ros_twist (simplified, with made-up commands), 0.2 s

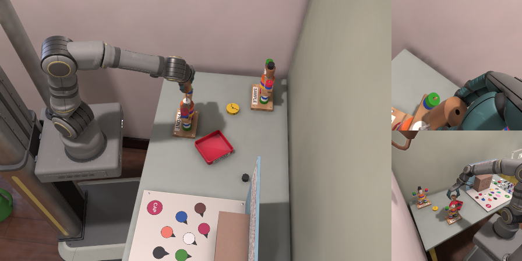R 427 133 1001, -1 1 -100, 45 89 0, 33, tips 13 16 104, 17 62 105, 3 60 105. Base. Camera 399 -717 1961, 4 56 -83, 100 -8 -1

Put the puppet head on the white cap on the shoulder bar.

twist: {linear: {x: 0.002, y: -0.002, z: -0.051}, angular: {x: 0.00, y: 0.00, z: 0.00}}
gripper: {position: 0.018}
thumb: {thumb_x: -0.009, thumb_y: -0.002, thumb_z: -0.001}
index: {index_x: 0.000, index_y: 0.000, index_z: 0.000}
middle: {middle_x: 0.000, middle_y: 0.000, middle_z: 0.000}
cmd_vel: {linear: {x: 0.000, y: 0.000}, angular: {z: 0.00}}
